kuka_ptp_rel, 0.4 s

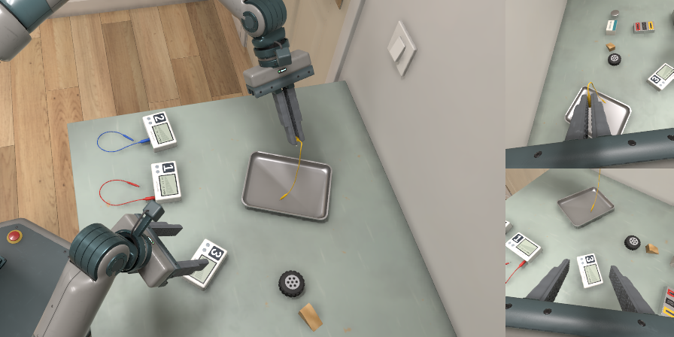R joints 62 2 -57 105 -127 89 18, 574 196 150, 26 55 -79, 90 -43 0, 78. L joints -40 108 37 97 113 -47 156, 660 492 220, 53 -30 -79, -59 -80 -9, 6. Torso joints 642. Camera 795 -156 1154, -16 49 -86, 89 45 9

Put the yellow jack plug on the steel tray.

R: PTP_REL {A1 0.14, A2 -0.02, A3 0.12, A4 -0.01, A5 0.15, A6 0.11, A7 0.02}
L: PTP_REL {A1 -6.33, A2 -2.98, A3 -3.81, A4 2.65, A5 -3.60, A6 8.05, A7 -1.03}
L: GRIP(0.0)
SET_torso({t1 -1.8})
